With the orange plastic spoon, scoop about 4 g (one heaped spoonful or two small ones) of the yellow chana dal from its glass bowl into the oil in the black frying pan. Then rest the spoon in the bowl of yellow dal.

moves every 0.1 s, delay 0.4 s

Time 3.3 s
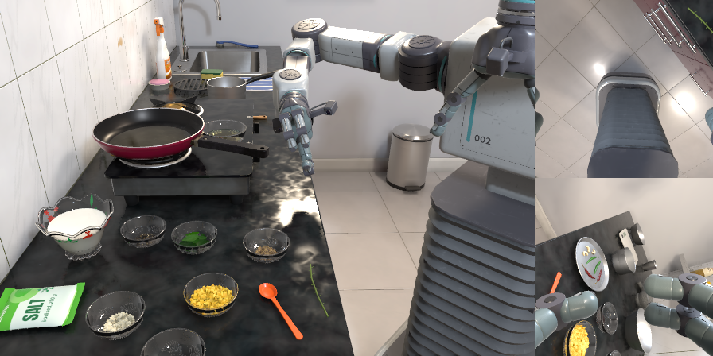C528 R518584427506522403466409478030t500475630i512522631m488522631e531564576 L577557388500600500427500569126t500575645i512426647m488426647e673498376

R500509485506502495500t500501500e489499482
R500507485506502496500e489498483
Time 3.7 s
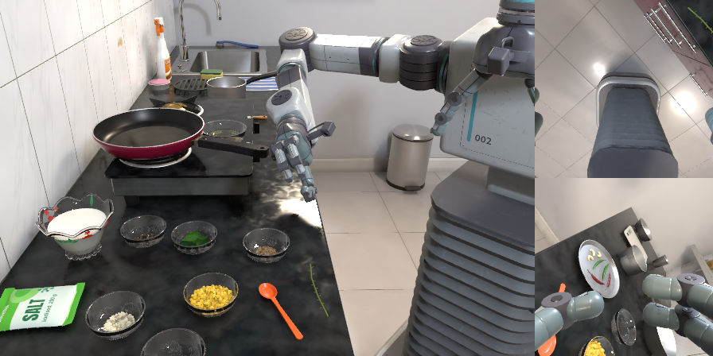C528 R517592415505525403452416476027t500477630i512521631m488521631e524566566 L577557388500600500427500569126t500575645i512426647m488426647e673498376

R497521470521506490500
R497523468527507490500i500500499m500500499
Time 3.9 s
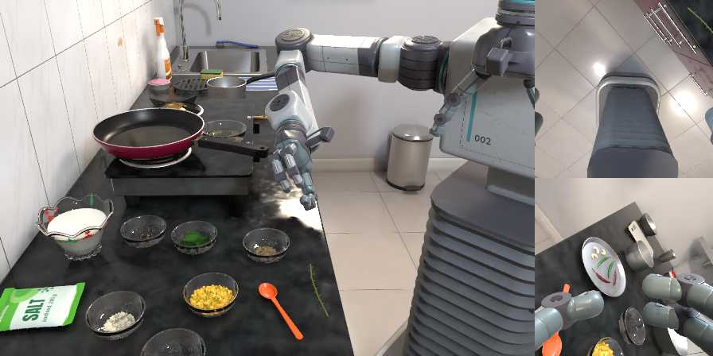C528 R516594412505528404449418473027t500477630i512521631m488521631e522566562 L577557388500600500427500569126t500575645i512426647m488426647e673498376

R497522470531508491500e483469434
R499520474532510492500e489468431
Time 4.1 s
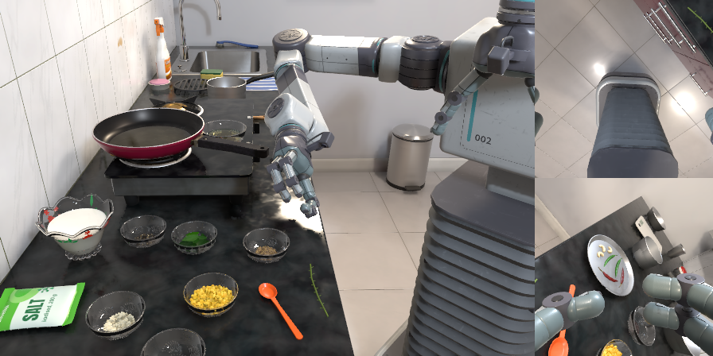C528 R516598408505535407444424468026t500478630i512521631m488521631e518563556 L577557388500600500427500569126t500575645i512426647m488426647e673498376

R499519478533511493500e496471428
R499518481533511495500e503474424
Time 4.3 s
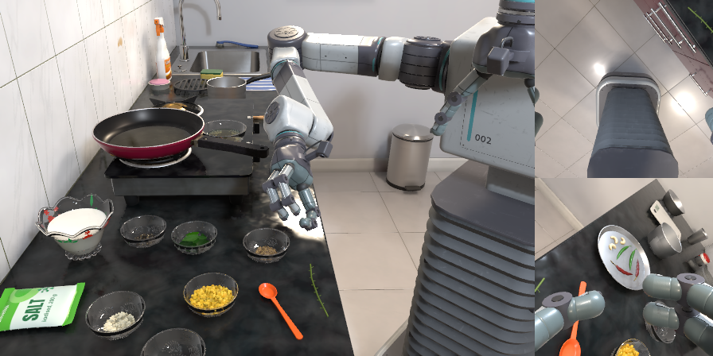C528 R515603401505550414437434459026t500478630i512521631m488521631e514559544 L577557388500600500427500569126t500575645i512426647m488426647e673498376

R499516484533511496500
R500517488531511498500
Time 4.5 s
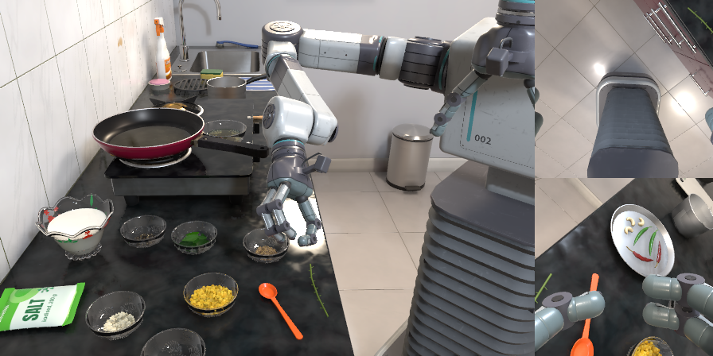C528 R514609395504568427430450449026t500478630i512521630m488521630e511552530 L577557388500600500427500569126t500575645i512426647m488426647e673498376

R500514490528510499500
R500512494523509500500
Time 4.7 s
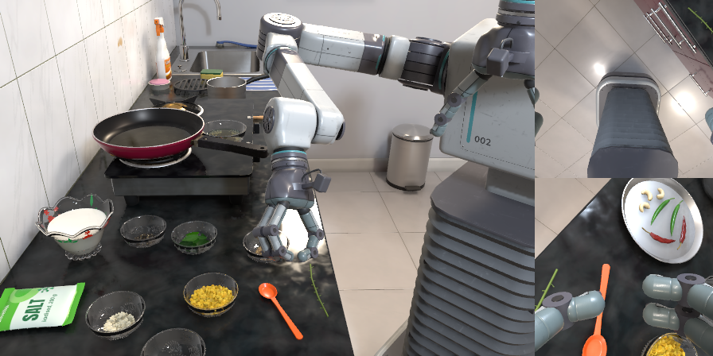C528 R513614391503583445424466445026t500478630i512521630m488521630e511546515 L577557388500600500427500569126t500575645i512426647m488426647e673498377

R501509497517508500500
R501507500511506501500
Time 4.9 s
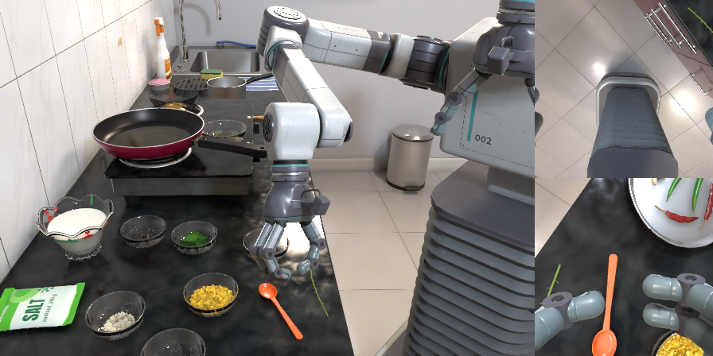C528 R512618389502594466419482445026t500478630i512521630m488521630e514543500 L577557388500600500427500569126t500575645i512426647m488426647e673498377

R501504501506504501500
R500501502503502501500
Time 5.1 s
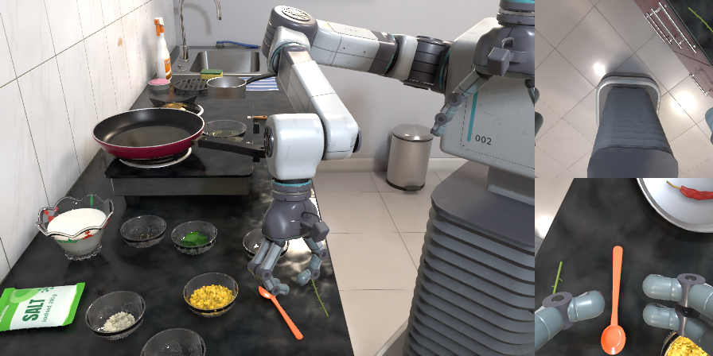C528 R512621387501599485415493448026t500478630i512521630m488521630e518543489 L577557388500600500427500569126t500575645i512426647m488426647e673498377

R500500502501501500500
hold
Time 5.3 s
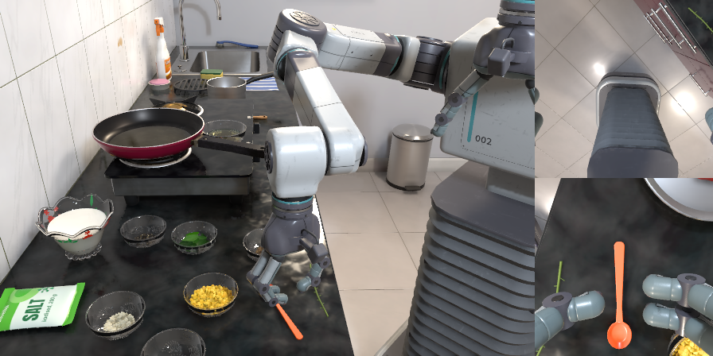C528 R512624387501600496412499453026t500478630i512521630m488521630e520544483 L577557387500600500427500569126t500575645i512426647m488426647e673498377

hold
R501498500
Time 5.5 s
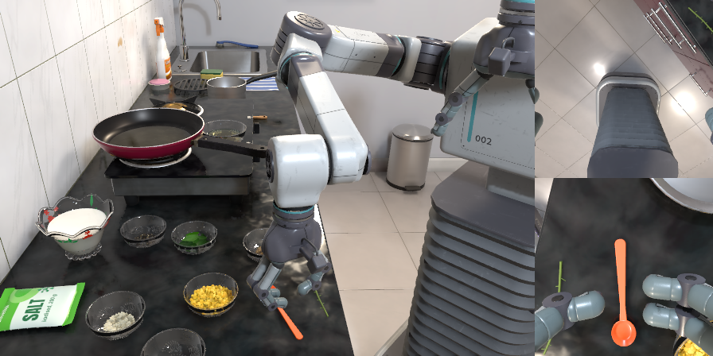C528 R512625387500600499411500455026t500478630i512521630m488521630e521544481 L577557388500600500427500569126t500575645i512426647m488426647e673498377

hold
L502498501
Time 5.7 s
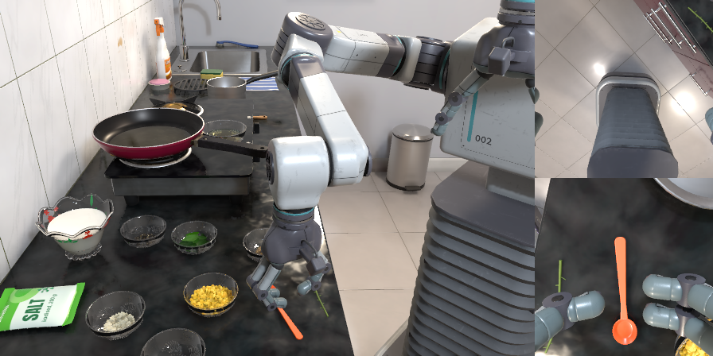C528 R512625387500600500411500455026t500478630i512521630m488521630e521545481 L577557388500600500427500569126t500575645i512426647m488426647e673498377

L502497502
hold
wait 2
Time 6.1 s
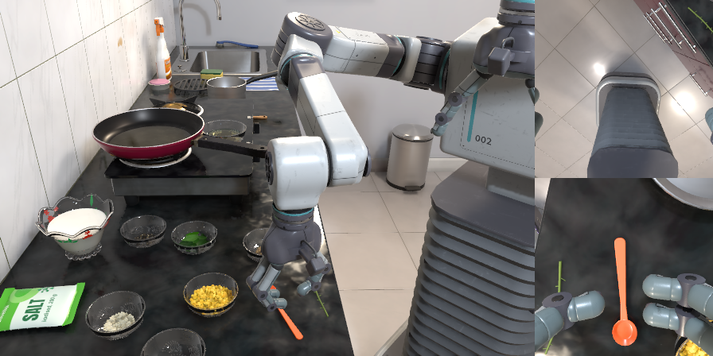C528 R512625387500600500411500455026t500478630i512521630m488521630e521545481 L577557388500600500427500569126t500575645i512426647m488426647e673498377

R501505502
R501512503
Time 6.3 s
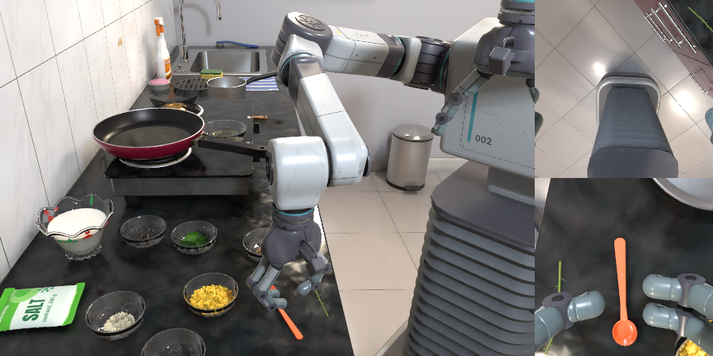C528 R512625387500600500411500455026t500478630i512521630m488521630e521545481 L578557388500600500427500569126t500575645i512426647m488426647e674498377

R500521504e500509496
R500525504
R501523503
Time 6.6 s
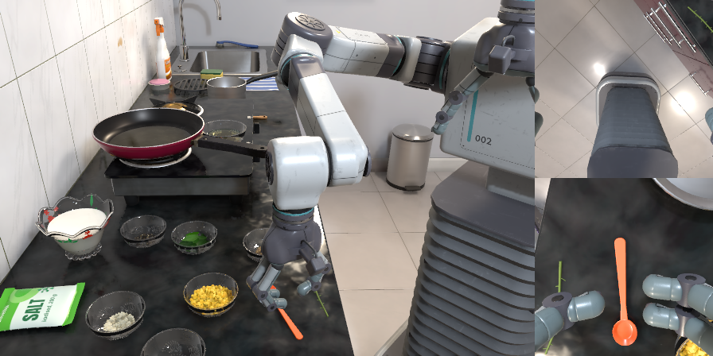C528 R512625387500600500411500455026t500478630i512521630m488521630e521545481 L578556388500600500427500569126t500575645i512426647m488426647e674498377

R501517501
R501512501
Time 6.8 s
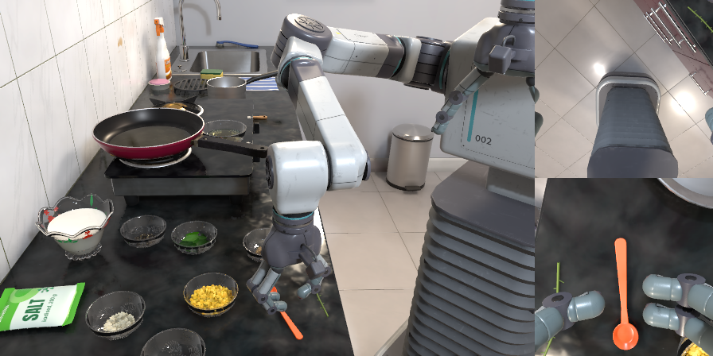C528 R512629387500600500411500455026t500478630i512521630m488521630e520546481 L578556388500600500427500569126t500575645i512426647m488426647e674498377

R501508501
R501506501
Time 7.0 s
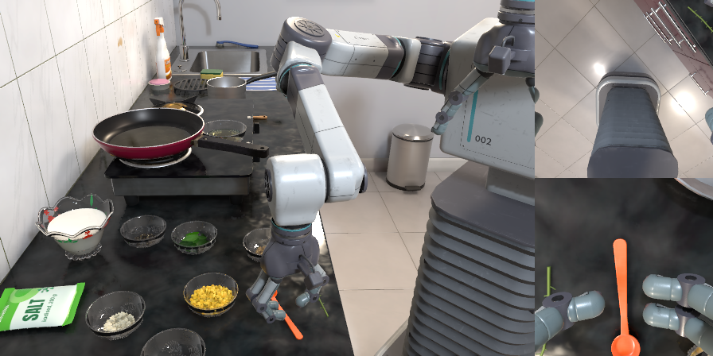C528 R512635388500600500411500455026t500478630i512521630m488521630e520549481 L578557388500600500427500569126t500575645i512426647m488426647e674498377

R501505501
R501505501
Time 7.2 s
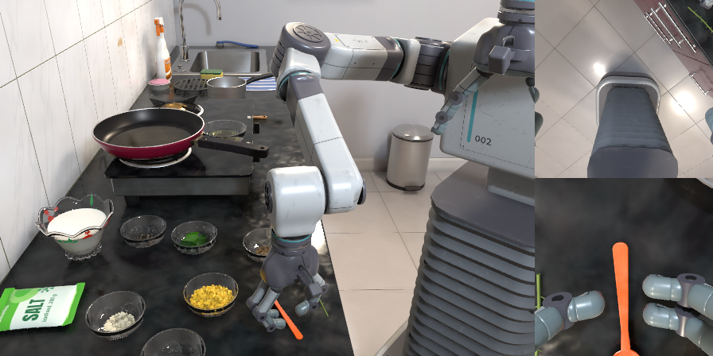C528 R512638388500600500411500455026t500478630i512521630m488521630e520550480 L578556388500600500427500569126t500575645i512426647m488426647e674498377

R501506501i500500501m500500501
hold
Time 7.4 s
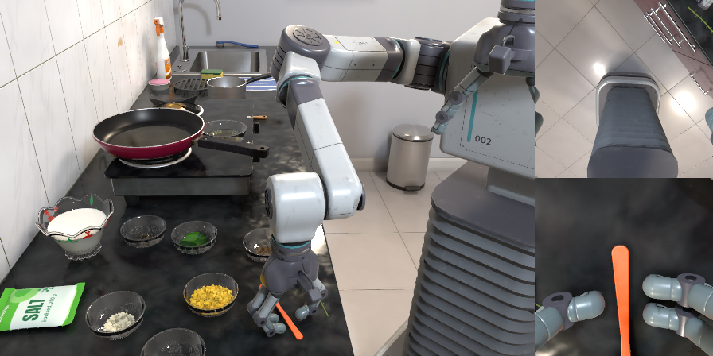C528 R512640388500600500411500455026t500478629i512521630m488521630e520551480 L578556388500600500427500569126t500575645i512426647m488426647e674498377

R501506501
Rt500500502
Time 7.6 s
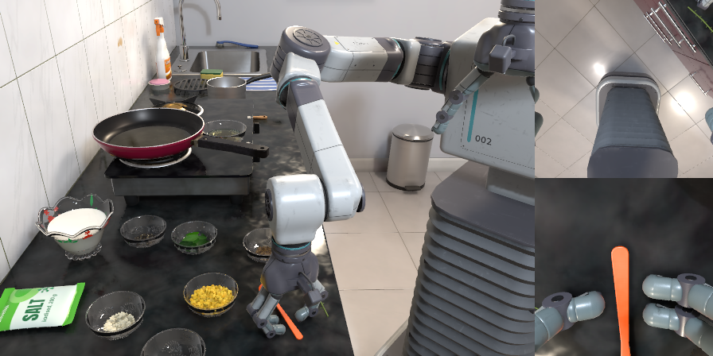C528 R512640388500600500411500455026t500478629i512521630m488521630e520551480 L578556388500600500427500569126t500575645i512426647m488426647e674498377

Ri500501502m500501502
R501505501t500502502i500498502m500499502
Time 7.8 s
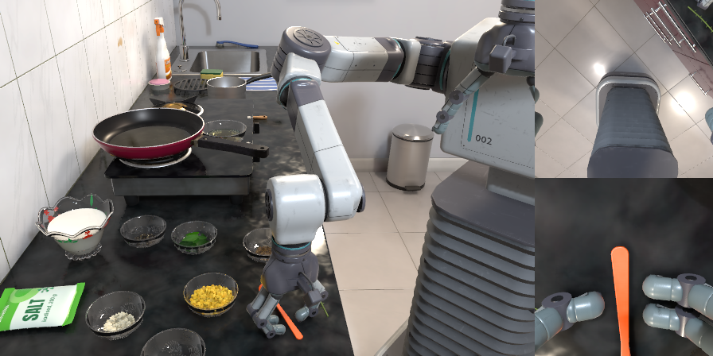C528 R512640388500600499411500455026t500477629i512521630m488521630e520551480 L578556388500600500427500569126t500575645i512426647m488426647e673498377

R501501501t500504501i500496501m500496501
R501498501i500496501
R502498501t500504500i500495500m500495500
Rt500503500i500495500m500495500
Rt500503500i500495500m500495500
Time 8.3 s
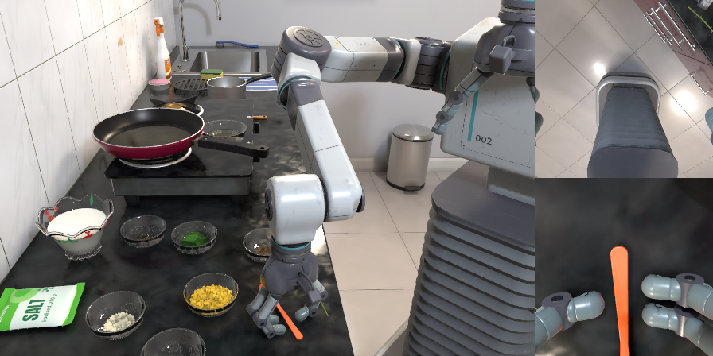C528 R512640388500600500411500455024t500479629i512519631m488520630e520551480 L578557388500600500427500569126t500575645i512426647m488426647e673498376

Rt500503500i500495500m500495500
Rt500504500i500495500m500495500
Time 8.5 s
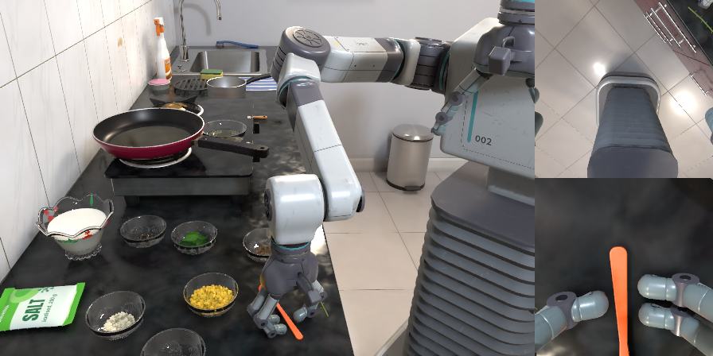C528 R512640388500600500411500455018t500481629i512517631m488517630e520551480 L577557388500600500427500569126t500575645i512426647m488426647e673498377

R500498501t500504500i500495500m500495500
Rt500504500i500495500m500495500
